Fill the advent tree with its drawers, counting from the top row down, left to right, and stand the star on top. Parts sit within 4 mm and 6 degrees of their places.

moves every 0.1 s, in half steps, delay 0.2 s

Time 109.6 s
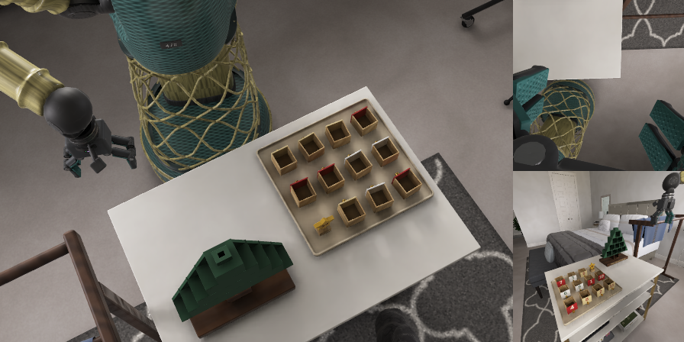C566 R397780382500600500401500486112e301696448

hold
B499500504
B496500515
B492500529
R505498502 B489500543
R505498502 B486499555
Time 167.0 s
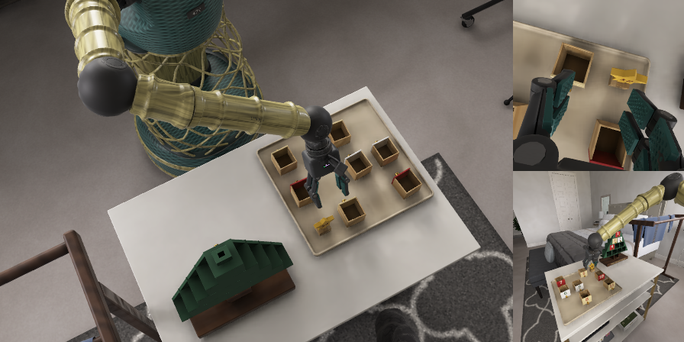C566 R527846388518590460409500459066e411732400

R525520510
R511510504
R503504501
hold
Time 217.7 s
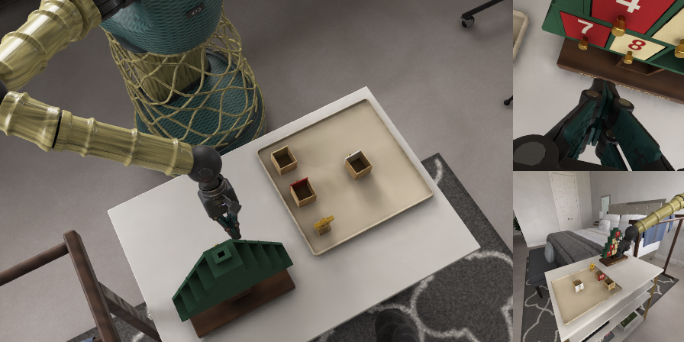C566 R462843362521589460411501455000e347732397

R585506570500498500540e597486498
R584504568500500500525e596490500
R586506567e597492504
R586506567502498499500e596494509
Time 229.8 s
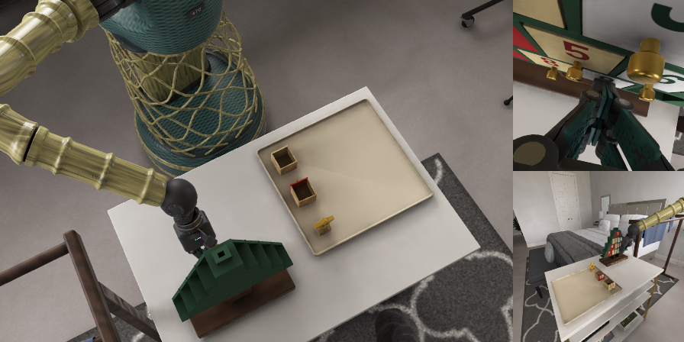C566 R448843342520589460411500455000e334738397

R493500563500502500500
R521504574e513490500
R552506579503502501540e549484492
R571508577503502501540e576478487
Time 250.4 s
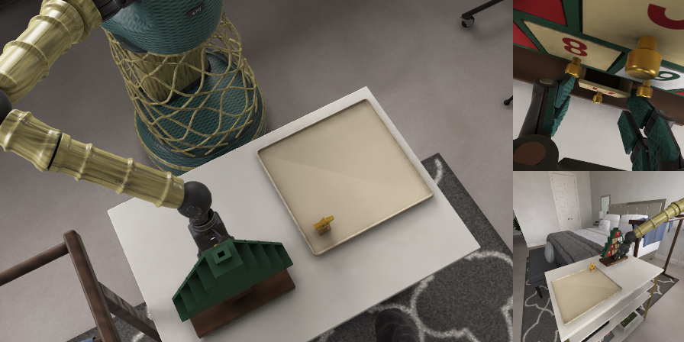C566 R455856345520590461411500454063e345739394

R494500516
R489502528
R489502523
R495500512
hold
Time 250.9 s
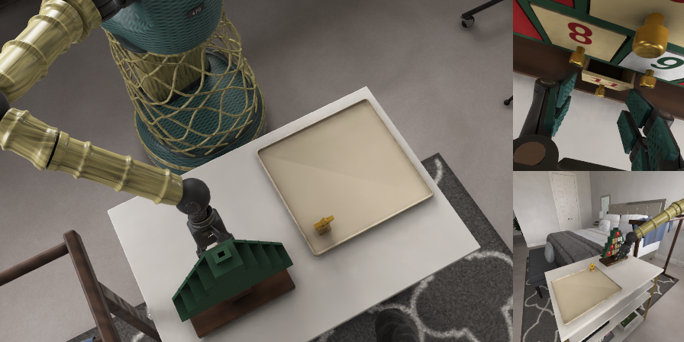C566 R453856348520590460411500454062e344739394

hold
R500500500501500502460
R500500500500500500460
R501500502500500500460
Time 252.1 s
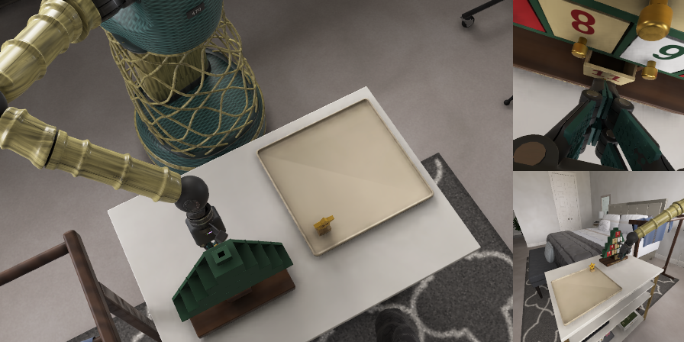C566 R453856349520590461411500454000e344739394

R507498488
R503498496
hold
hold
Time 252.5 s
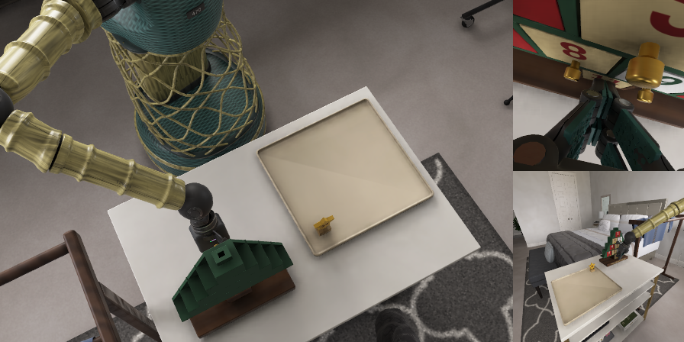C566 R455856345520590461411500454000e346739393

R495500512
R488496526
R481480543
R482462553
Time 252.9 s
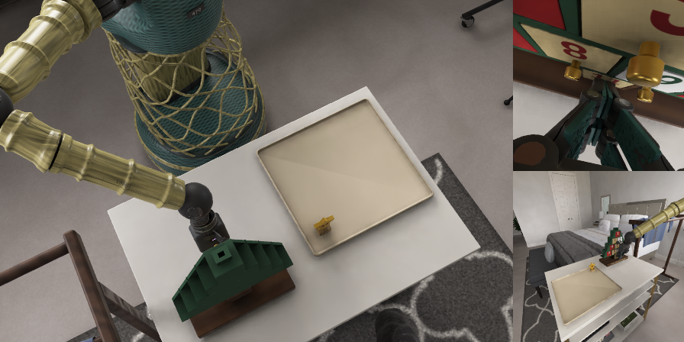C566 R455856345520590461411500454000e346739394

R498450561e478472519
R523448562501500502540e504470513
R558460550501502502540e546468504
R586472536501500502540e582470496
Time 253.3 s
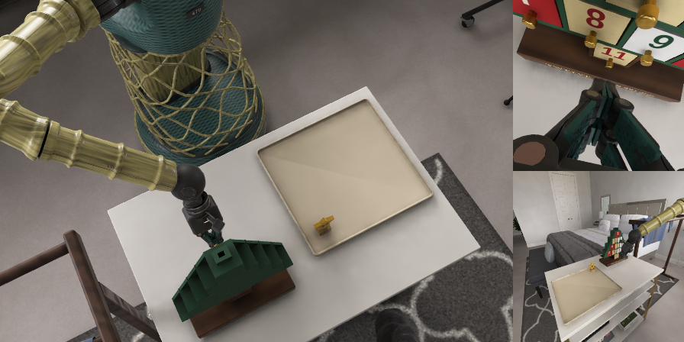C566 R451851354521590460411500454000e339735397

R601486524501500502540e600478491
R603492519500500500534e605484491
R603494519e602488495
R602494517e599494498
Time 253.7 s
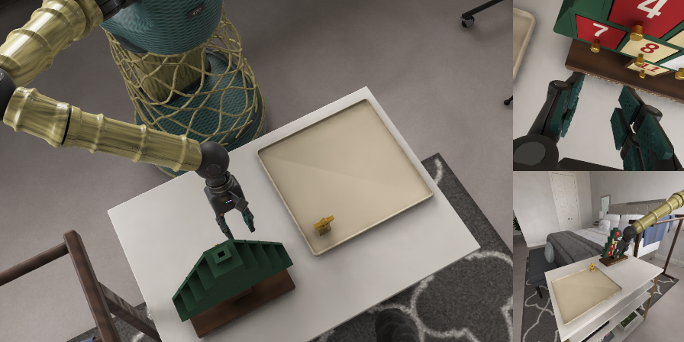C566 R468842364519590461411499455054e355729397

R604494516e598498501
R602494517e596500505
R603494519e597504506
R599494516e590508507
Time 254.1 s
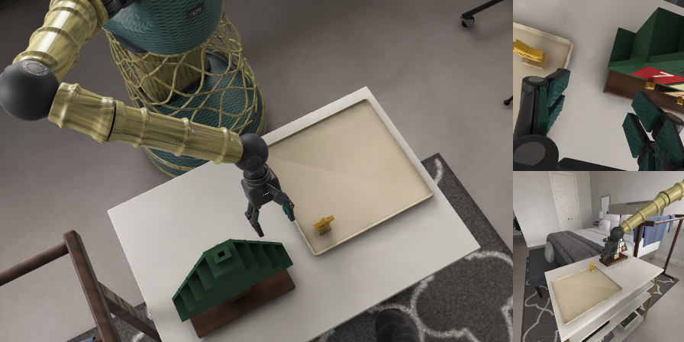C566 R490841368519590461411499455076e377727397

R589498514e580510510
R575504512e569512509
R551510509e549514505
R531510505e530510503
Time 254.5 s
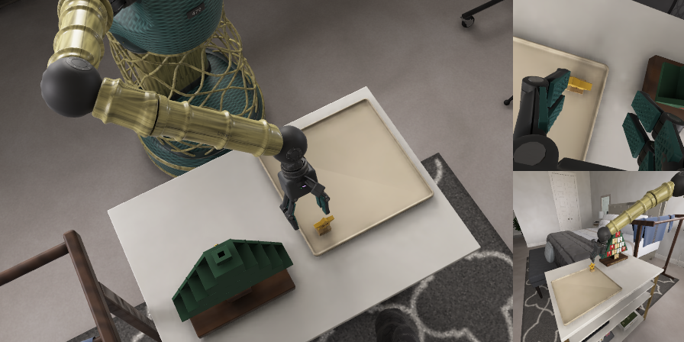C566 R510840371519590461411499455076e397728398

R514508502e513508500
hold
hold
hold
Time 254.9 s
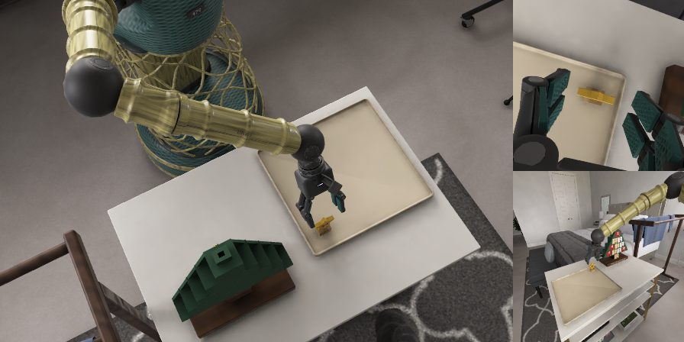C566 R520843373519590461411499455076e405731399

R498500501500502500500
hold
R501508502
R499518503
R497534504501498502500
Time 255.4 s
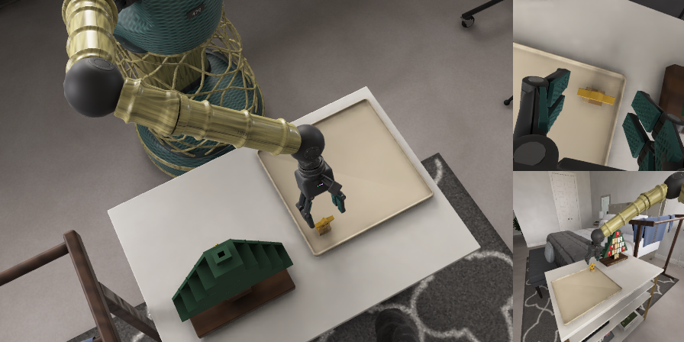C566 R520843373519590460410500456076e405731399

R497542504
R499544503e511524490
R499540503
R498532501
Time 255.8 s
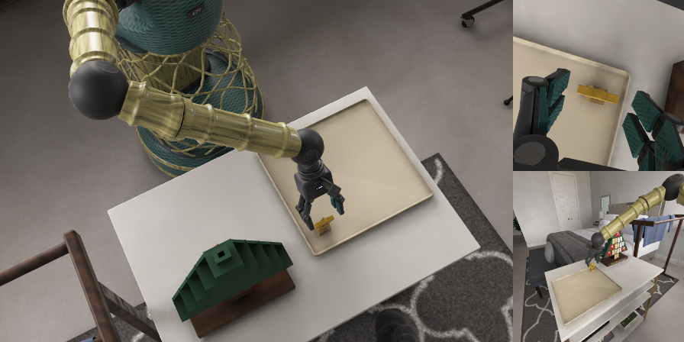C566 R520848373519590461411499455076e408733399

R498522501
R501510502
hold
R500500500
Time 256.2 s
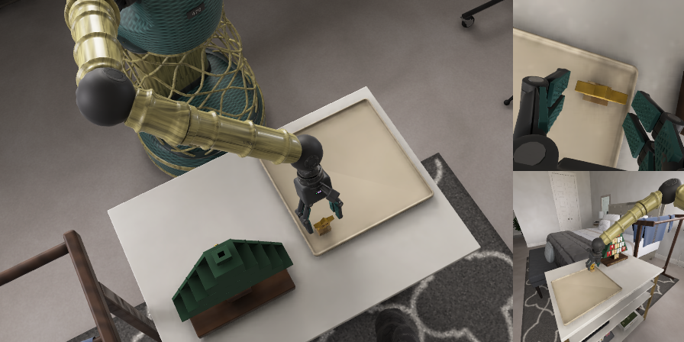C566 R519856374519590461411499455076e410737397

R500500500502500499477
hold
hold
hold
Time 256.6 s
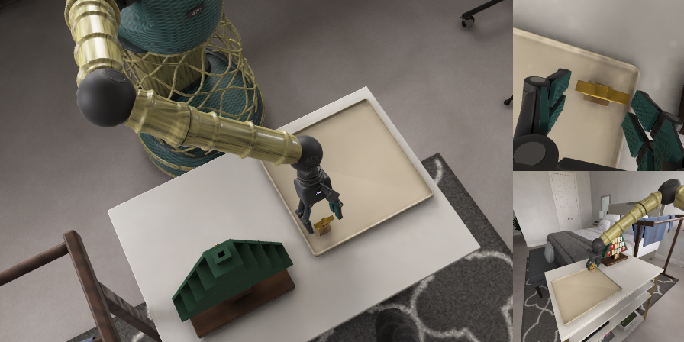C566 R519857374519590462411500455067e410737397

hold
R500498500498500501495
hold
hold
hold
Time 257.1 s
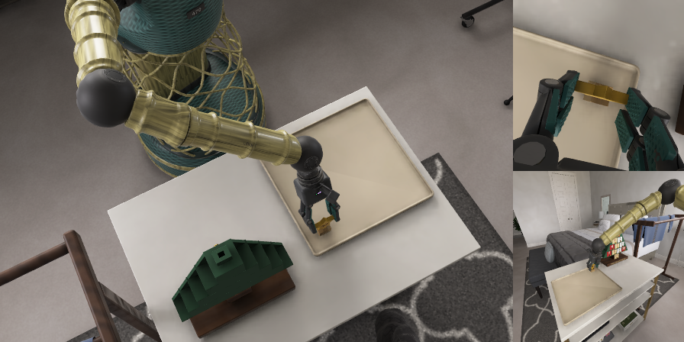C566 R519857373519590462411500455057e410737397

R500488500
R500472500
R501458502e484484503
R498450501e479482503
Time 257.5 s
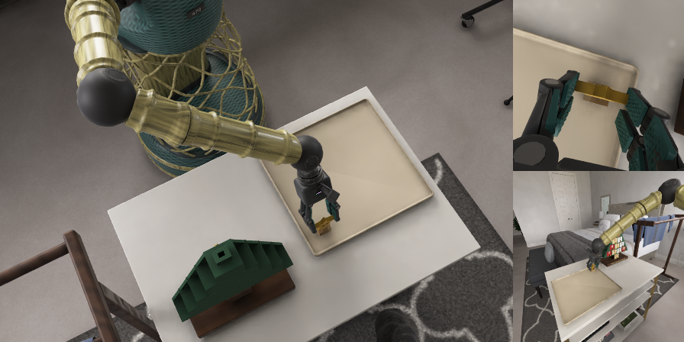C566 R519856373519590461411499455057e410737397

R493434495e470470506
R484416490e460462508
R472408483e445462507
R460408473e434464506
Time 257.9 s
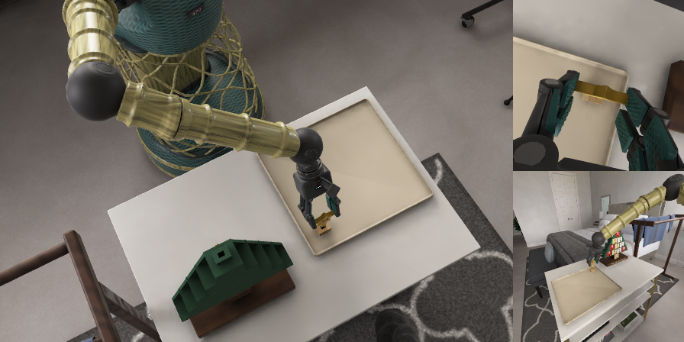C566 R519845373519590461411499455057e405732399

R450414466e427466506
R446418466e425472505
R442420464e422478504
R441422460e425482505
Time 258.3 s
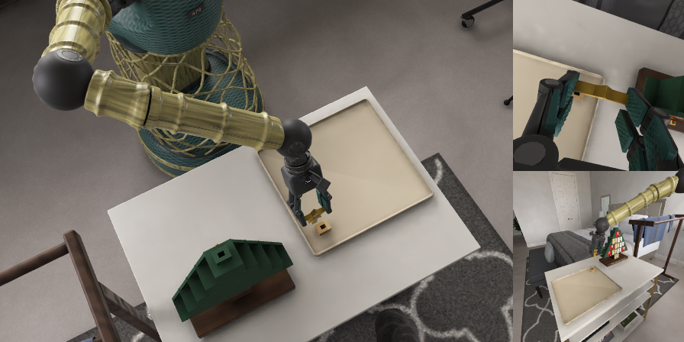C566 R510825368519590461411499455057e391723400

R440424458e424482508
R438424459e427486509
R438424459499500498500e427490509
R438424459e429492510
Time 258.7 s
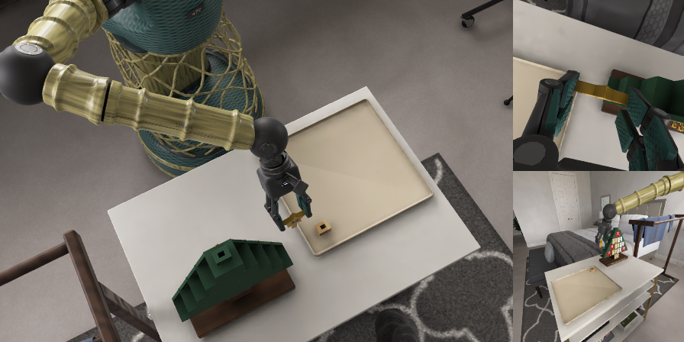C566 R497808359519590461411500455057e374719401

R438424459e436494511
R439424461e441496511
R439424461e445496511
R438424459e448498512
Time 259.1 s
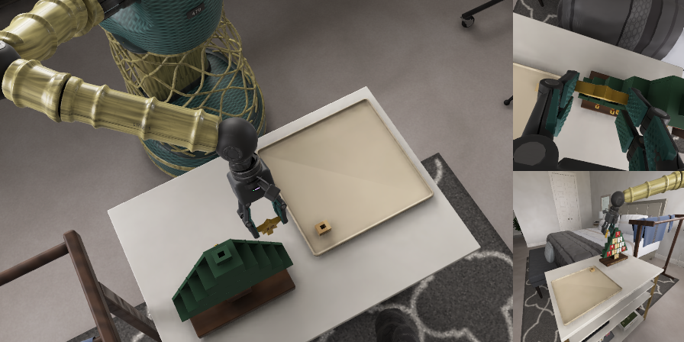C566 R483791350520590461411500454057e358718403

R441430460498500501500e452500512
R444438463e459500511
R451456468e466504508
R458478474e472508502
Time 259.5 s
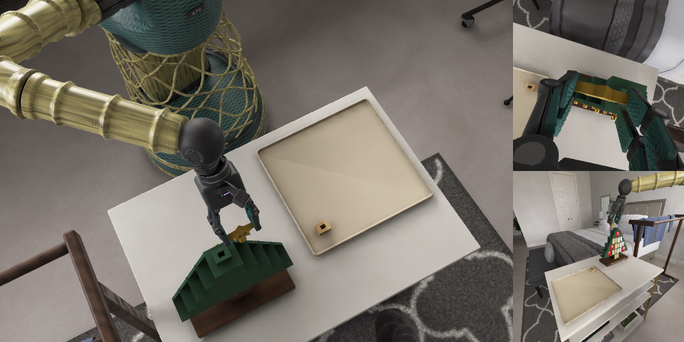C566 R470775341521590461411500454057e346717406

R473504482
R489520492
R497520499
R501512502
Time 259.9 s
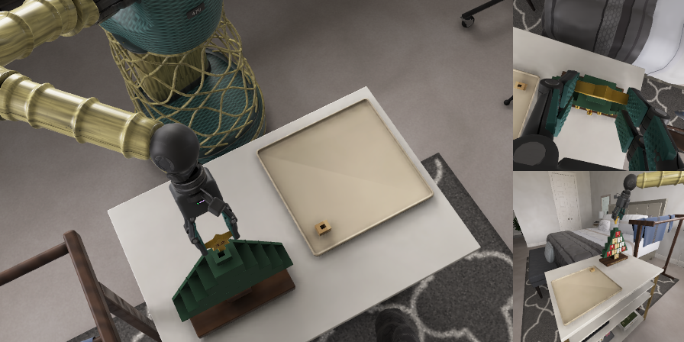C566 R461769335520590461411500454057e339719407

R501508502
R501506502
hold
hold
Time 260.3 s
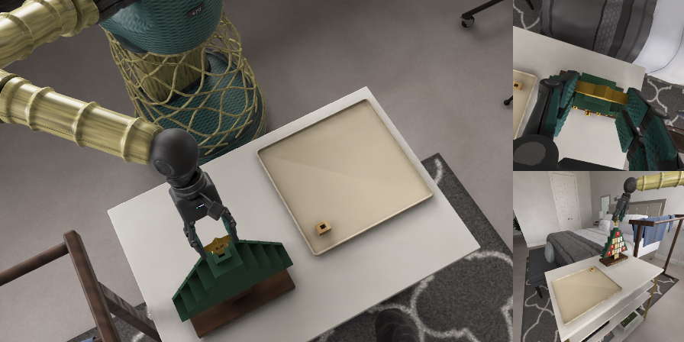C566 R460773335520590460411500454057e339720406

hold
R500504500
R499510498502502499500
R499512498
R500512500
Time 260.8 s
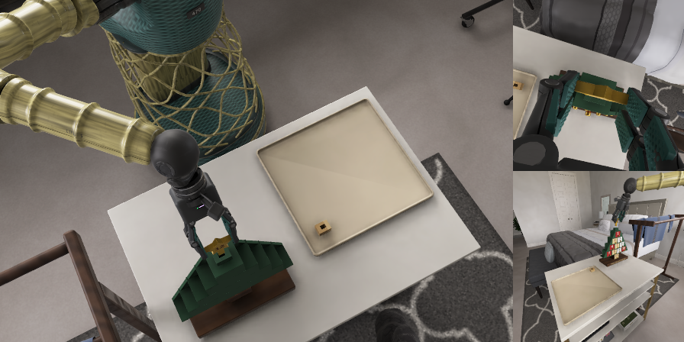C566 R460774335520590460411500454057e339720406

R501512502501500502500
R501512502
R501516502
R501518502e497512493
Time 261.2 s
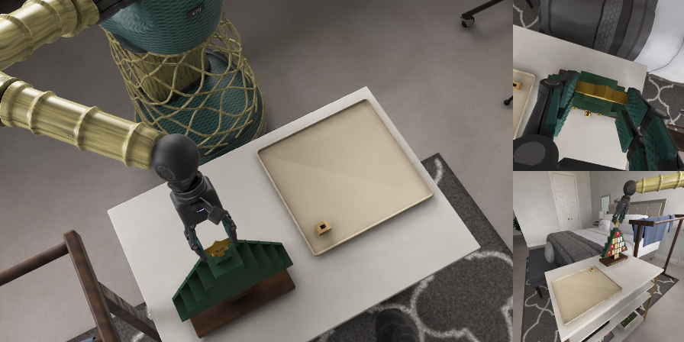C566 R460777335520590461411500455057e339721406

R500518500
R500516500
R501510502
hold
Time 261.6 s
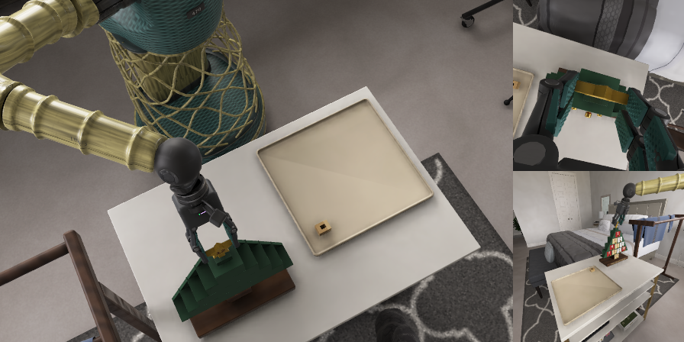C566 R460781334519590461411500455057e339722404

hold
hold
R501500502500500500519
hold
hold
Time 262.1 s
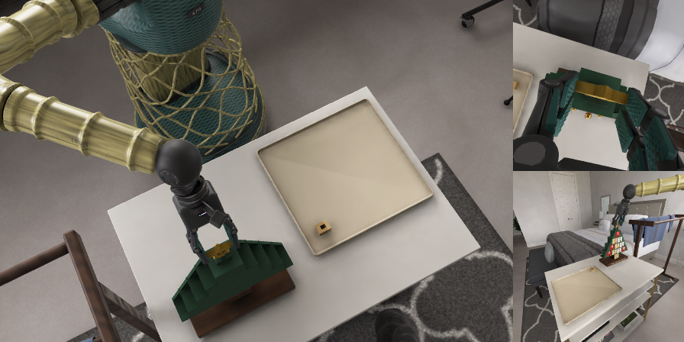C566 R460782335520590461411500455057e339723404

hold
R497498508
R492500520
R484500535
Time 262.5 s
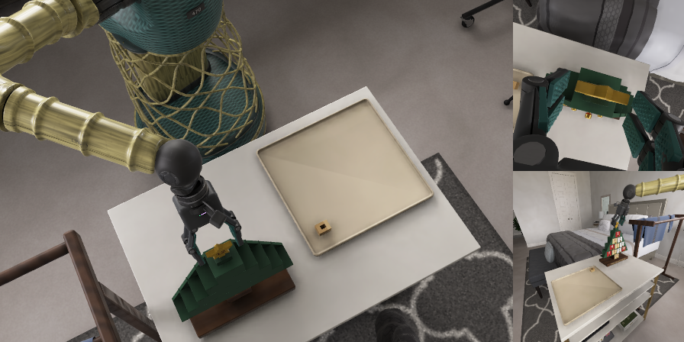C566 R460782335520590461411500455076e339723404

R476498547
R471502559500500500536e454506516
R468508567497500499500e445512515
R463514576494500496500e439512521
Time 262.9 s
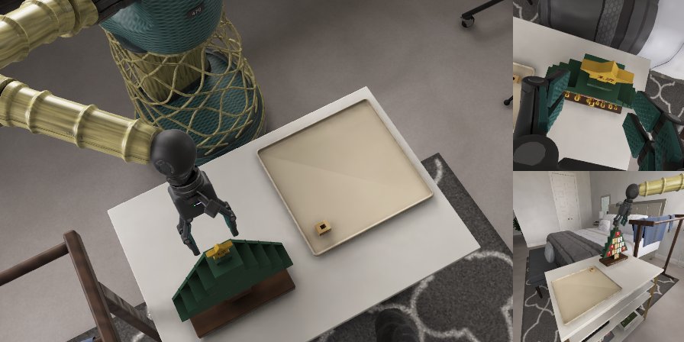C566 R456782341520590461411500455076e333722407

R459516585491500495500e432516524
R458518587489500496500e431522522
R459518585489500496500e439524521
R467516569492500497500e451522517
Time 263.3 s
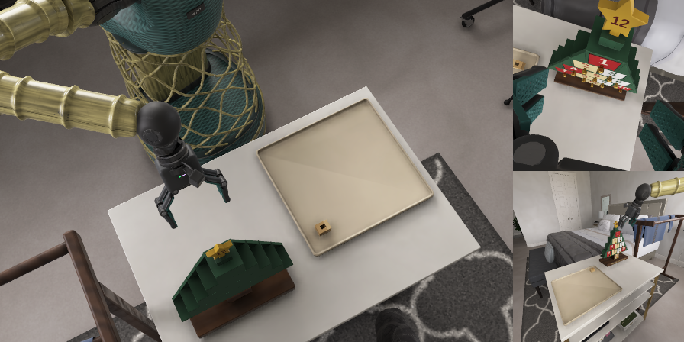C566 R448785358522587456411500455112e319725411

R478512546495500498500
R488506526
R496502511
hold
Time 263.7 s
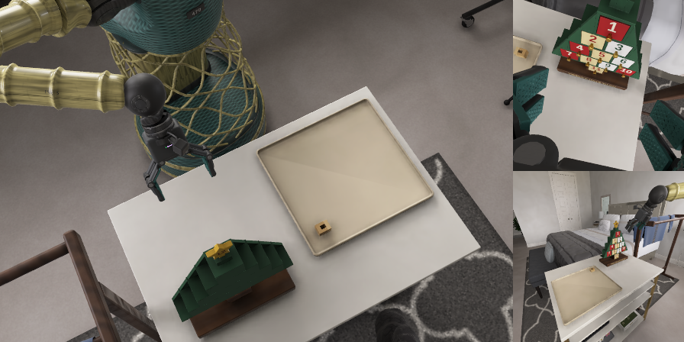C566 R441788372525583450411500455112e308730415

R502500499500500500500
hold
hold
R501498502
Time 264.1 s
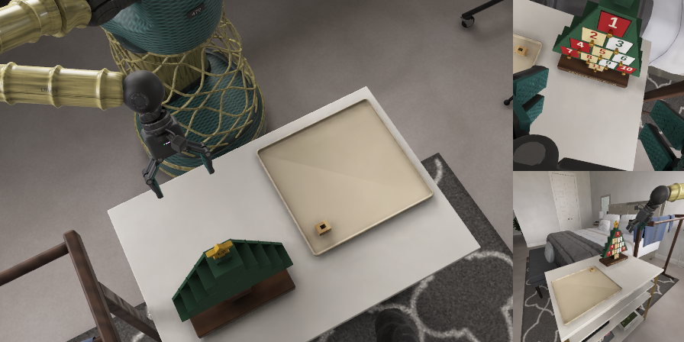C566 R440789374524583450411499455112e307730415

hold
hold
hold
hold
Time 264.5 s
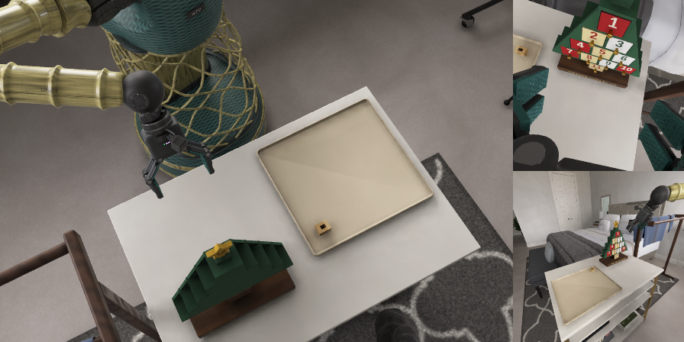C566 R440789374525583450411500455112e307730415

hold
hold
hold
hold
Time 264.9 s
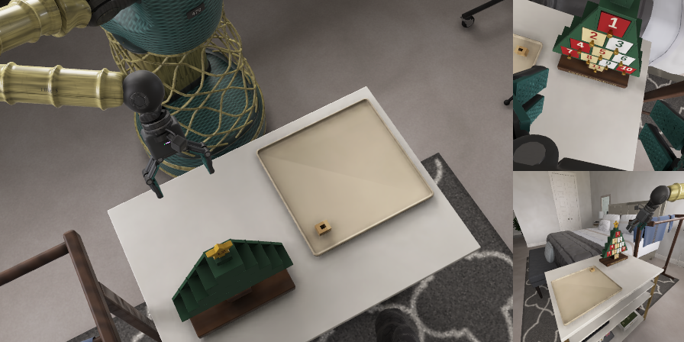C566 R440789374525583450411500455112e307730415

done
